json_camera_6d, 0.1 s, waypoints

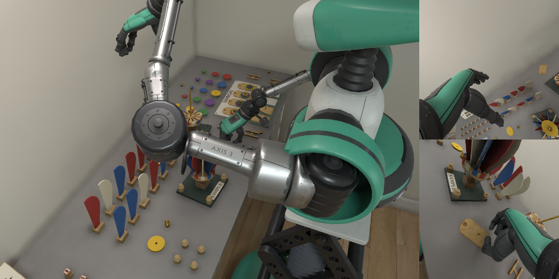R 79 23 1351, -2 74 67, -96 18 -23, 8, tips 18 30 107, 18 63 108, 7 44 74, -10 41 66, -21 39 59. L -158 -221 881, 0 74 67, 92 27 -29, 96, tips 15 12 123, 21 -106 124, 4 -106 125, -13 -107 122, -28 -104 102. Base. Camera 975, 0 -74 -68
{"right": {"position": [0.079, 0.023, 1.351], "rotation": [0.290, 0.645, -0.707, -0.957, 0.181, -0.227], "gripper": 0.008, "thumb": [0.018, 0.030, 0.107], "index": [0.018, 0.063, 0.108], "middle": [0.007, 0.044, 0.074], "ring": [-0.010, 0.041, 0.066], "little": [-0.021, 0.039, 0.059]}, "left": {"position": [-0.158, -0.221, 0.881], "rotation": [0.389, -0.620, 0.681, 0.921, 0.265, -0.285], "gripper": 0.096, "thumb": [0.015, 0.012, 0.123], "index": [0.021, -0.106, 0.124], "middle": [0.004, -0.106, 0.125], "ring": [-0.013, -0.107, 0.122], "little": [-0.028, -0.104, 0.102]}, "base": [0.000, 0.000, 0.000]}

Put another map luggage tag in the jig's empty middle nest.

{"right": {"position": [0.071, 0.045, 1.357], "rotation": [0.380, 0.621, -0.686, -0.925, 0.248, -0.288], "gripper": 0.007, "thumb": [0.018, 0.031, 0.106], "index": [0.019, 0.062, 0.108], "middle": [0.007, 0.044, 0.073], "ring": [-0.010, 0.041, 0.065], "little": [-0.021, 0.039, 0.059]}, "left": {"position": [-0.157, -0.222, 0.882], "rotation": [0.390, -0.620, 0.681, 0.921, 0.266, -0.285], "gripper": 0.096, "thumb": [0.015, 0.012, 0.123], "index": [0.021, -0.106, 0.124], "middle": [0.004, -0.106, 0.125], "ring": [-0.013, -0.107, 0.122], "little": [-0.028, -0.104, 0.102]}, "base": [0.000, 0.000, -0.001]}
